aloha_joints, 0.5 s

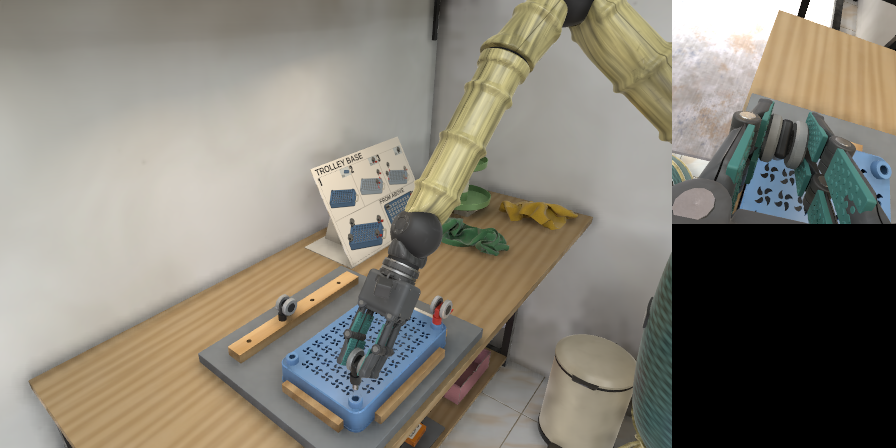R joints 136 -5 45 114 55 -6 72, 550 304 155, 4 64 -77, 100 -5 0, 31. Torso joints 555. Camera 218 773 691, 56 -70 -44, -78 -62 -2
[2.370, -0.093, 0.788, 1.996, 0.954, -0.103, 1.253, 0.28, 0.555]

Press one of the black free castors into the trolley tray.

[2.358, -0.090, 0.790, 1.995, 0.951, -0.094, 1.247, 0.19, 0.555]
